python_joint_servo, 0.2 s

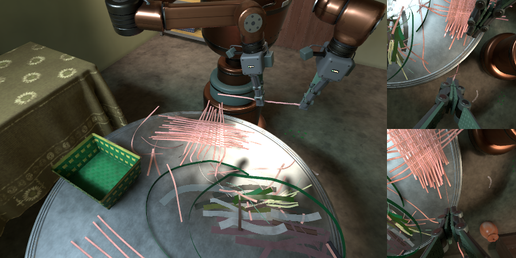R joints 38 81 -37 136 75 -76 26, 503 -300 170, 21 15 -97, -59 80 0, 0. L joints 98 2 -72 51 97 -85 113, 611 -219 193, -12 -12 -98, -71 71 0, 0. Torso joints 340. Camera 939 -782 687, -61 32 -72, 50 87 -5
right.servo_j([0.669, 1.408, -0.653, 2.369, 1.310, -1.332, 0.455])
right.gripper.move(0.000)
left.servo_j([1.715, 0.029, -1.255, 0.892, 1.690, -1.489, 1.972])
left.gripper.move(0.000)
torso.move(0.340)

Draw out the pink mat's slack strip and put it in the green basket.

pass
